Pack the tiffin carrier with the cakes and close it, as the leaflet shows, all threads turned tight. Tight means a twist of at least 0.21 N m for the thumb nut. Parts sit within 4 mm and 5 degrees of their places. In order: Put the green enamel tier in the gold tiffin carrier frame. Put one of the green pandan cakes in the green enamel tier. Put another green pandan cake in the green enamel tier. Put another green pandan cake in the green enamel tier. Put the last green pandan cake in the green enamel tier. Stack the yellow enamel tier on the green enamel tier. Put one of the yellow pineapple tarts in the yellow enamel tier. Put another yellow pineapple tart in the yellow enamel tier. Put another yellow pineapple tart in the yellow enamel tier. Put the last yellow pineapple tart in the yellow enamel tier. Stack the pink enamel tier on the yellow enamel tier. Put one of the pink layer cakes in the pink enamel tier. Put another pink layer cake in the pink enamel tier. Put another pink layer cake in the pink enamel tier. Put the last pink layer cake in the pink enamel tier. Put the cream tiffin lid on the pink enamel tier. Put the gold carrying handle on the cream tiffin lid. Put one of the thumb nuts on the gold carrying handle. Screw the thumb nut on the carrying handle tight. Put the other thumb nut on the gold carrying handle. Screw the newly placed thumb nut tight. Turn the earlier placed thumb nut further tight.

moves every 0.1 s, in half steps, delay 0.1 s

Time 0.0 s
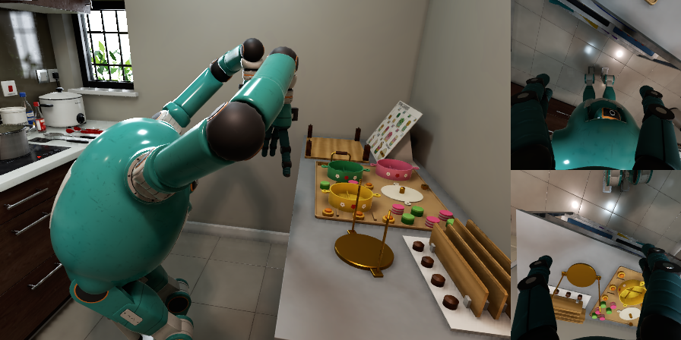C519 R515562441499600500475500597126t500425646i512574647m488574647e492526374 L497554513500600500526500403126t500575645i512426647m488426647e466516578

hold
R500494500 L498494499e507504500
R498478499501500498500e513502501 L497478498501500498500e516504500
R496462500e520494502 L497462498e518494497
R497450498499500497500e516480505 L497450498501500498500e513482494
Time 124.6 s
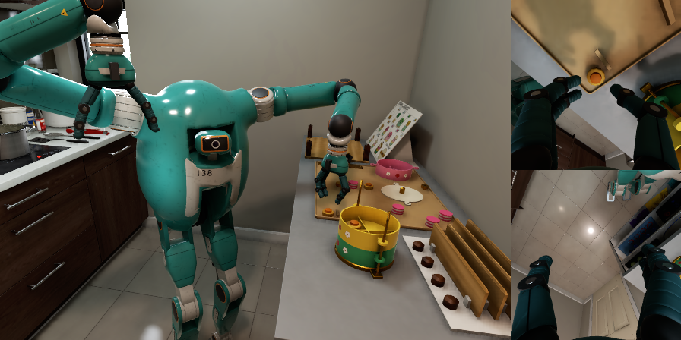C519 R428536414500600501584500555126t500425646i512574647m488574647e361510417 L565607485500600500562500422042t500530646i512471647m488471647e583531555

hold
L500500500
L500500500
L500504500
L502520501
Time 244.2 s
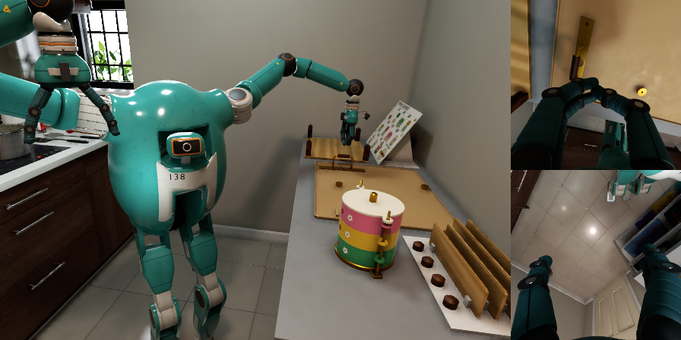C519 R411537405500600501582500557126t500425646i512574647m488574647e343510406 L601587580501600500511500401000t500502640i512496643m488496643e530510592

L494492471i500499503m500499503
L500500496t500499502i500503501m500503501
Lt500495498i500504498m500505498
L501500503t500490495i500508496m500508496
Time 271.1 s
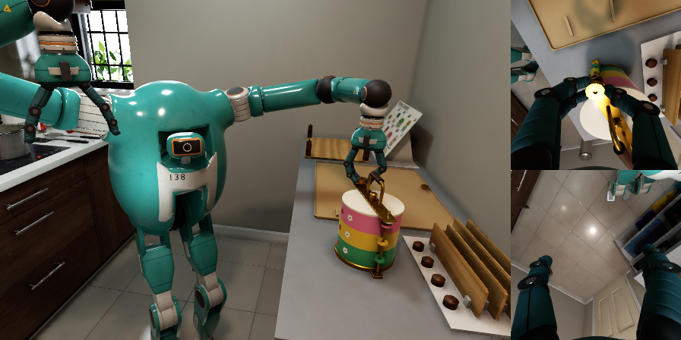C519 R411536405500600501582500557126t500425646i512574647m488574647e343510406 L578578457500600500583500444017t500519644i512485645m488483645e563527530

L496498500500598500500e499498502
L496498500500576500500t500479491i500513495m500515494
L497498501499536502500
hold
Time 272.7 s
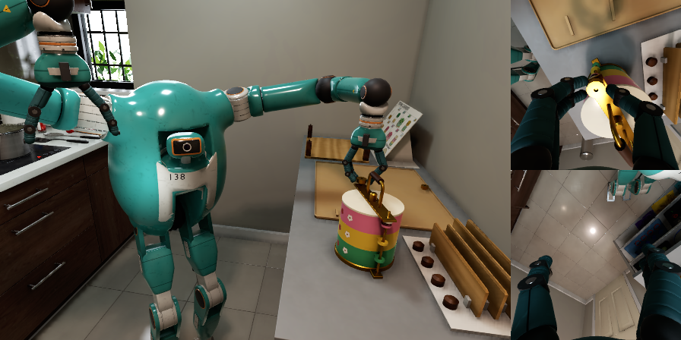C519 R411537405500600501582500557126t500425646i512574647m488574647e343510406 L577577457500600500592500460026t500523645i512480646m488479646e563526530

L500500500500392500500i500497500m500498500e497490501
L500500500500392500500t500501500
L502498501500394500500m500499500
L500502500501394503500
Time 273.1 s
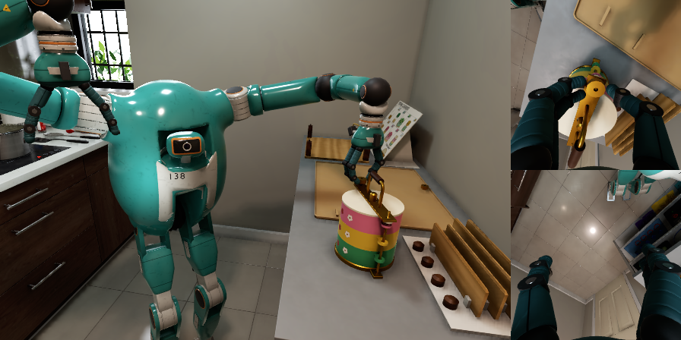C519 R410536405500600501582500557126t500425646i512574647m488574647e343510407 L577577457500600500592500540030t500524645i512477646m488477646e563525530

L500500500499400502500
L500500500500438500500
hold
L500500500500496500500
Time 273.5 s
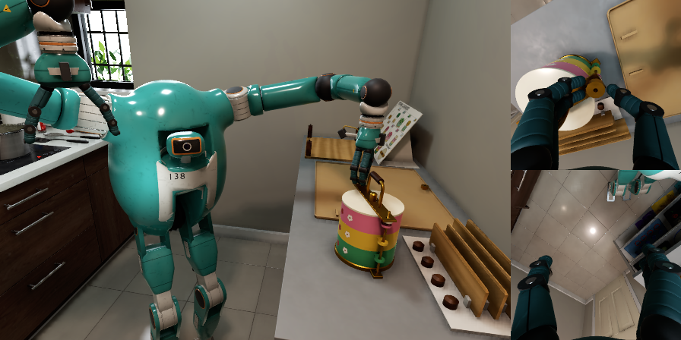C519 R411536405500600501582500557126t500425646i512574647m488574647e343510407 L577577457500600500555501583030t500525645i512477646m488477646e563525530

hold
hold
Lt500497500i500503500m500504500
Lt500496500i500504500
Lt500496500m500504500
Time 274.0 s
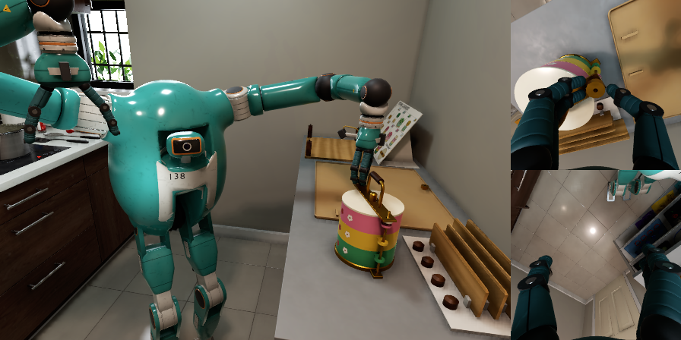C519 R411536405500600501582500557126t500425646i512574647m488574647e343510407 L577577457500600499555501584028t500523645i512478646m488478646e563525530

Lt500496500i500504500m500504500
Lt500497499i500501500m500502500
Lt500487495i500509497m500509497
Lt500477489i500516493m500516493
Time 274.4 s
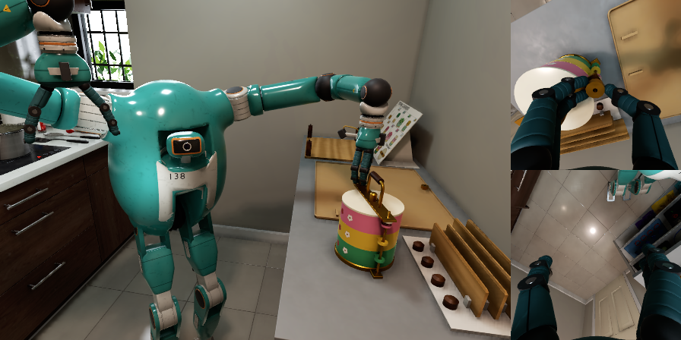C519 R411536405500600501582500557126t500425646i512574647m488574647e343510407 L577577457500600500555501584022t500520645i512481646m488482646e563525530

Lt500475488i500519492m500519492
L498498499500508500500t500475488i500519492m500519492
L498498499500542500500
L498498499500576500500m500518493
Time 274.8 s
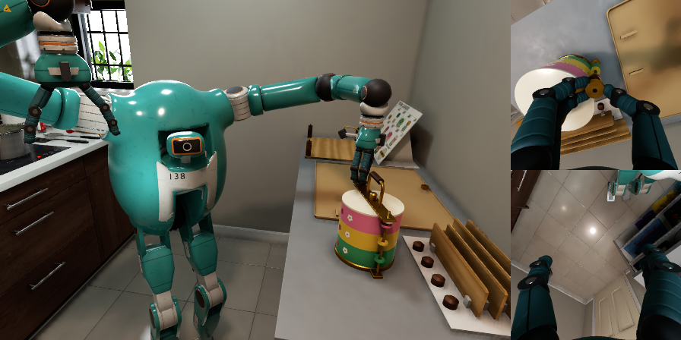C519 R411536405500600501582500557126t500425646i512574647m488574647e343510407 L577578458500600500560501580017t500518644i512483645m488485645e563525530

L498498499500592500500t500476489i500518493m500517493e500498500
L498498499500596500500
L498498499498598499500
L497498501498598499500t500478490i500517494m500516494
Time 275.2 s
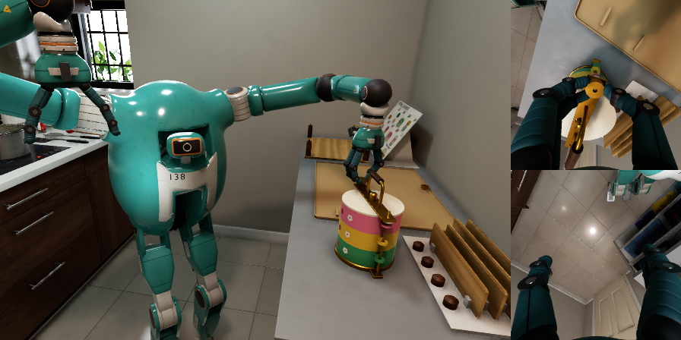C519 R411537405500600501582500557126t500425646i512574647m488574647e343510406 L577578457500600500597501523017t500518644i512483645m488485645e563525530

L497498501500596500500
L497498501501596498500
L497498501500598500500t500479490i500516494m500515494
L499498502500596500500t500480491i500515494m500514494
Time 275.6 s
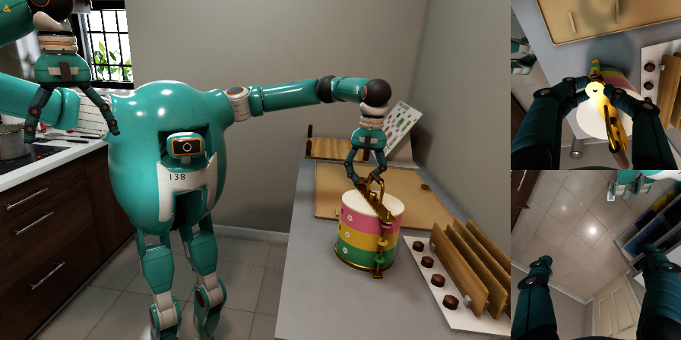C519 R411536405500600501582500557126t500425646i512574647m488574647e343510406 L577577457500600500588500452017t500518644i512484646m488485646e563526530

L499498502500596500500e499498502
L499498502500592500500t500481492i500514495m500513495
L499498502500556500500
L499498502500518500500
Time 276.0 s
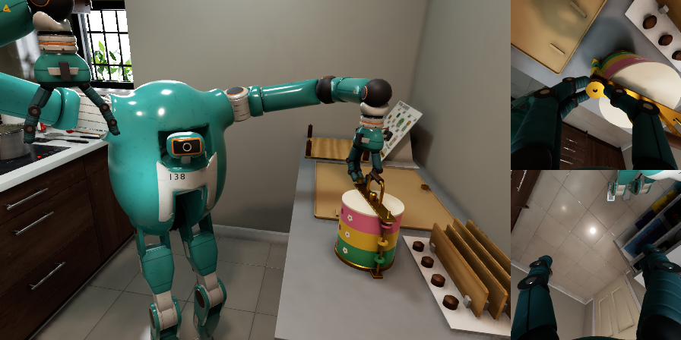C519 R411536405500600501582500557126t500425646i512574647m488574647e343510407 L577577457499600500538500408017t500518644i512484646m488485646e563527530

hold
Lt500482492i500513495m500512495
Lt500486495i500510497m500509497
L499498502500496500500t500495498i500503499m500503499
L499498502500490500500t500501500i500499500m500499500
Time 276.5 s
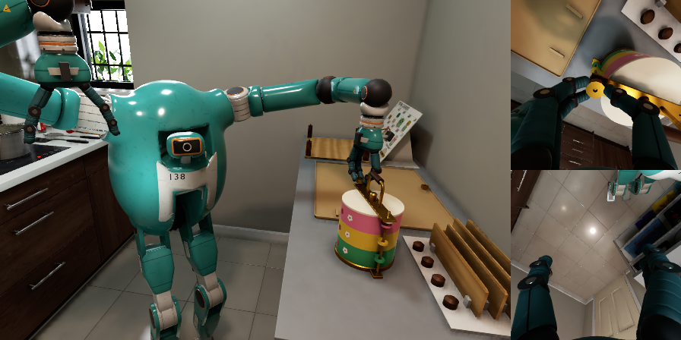C519 R411536405500600501582500557126t500425646i512574647m488574647e343510406 L577577457499600500536500407018t500519645i512483646m488485646e563527530

L501498503500480500500t500502500i500498500m500498500
L501498503500464500500t500502500i500497500m500497500
L499500502500434500500t500502500i500497500m500497500
L500500500500408500500
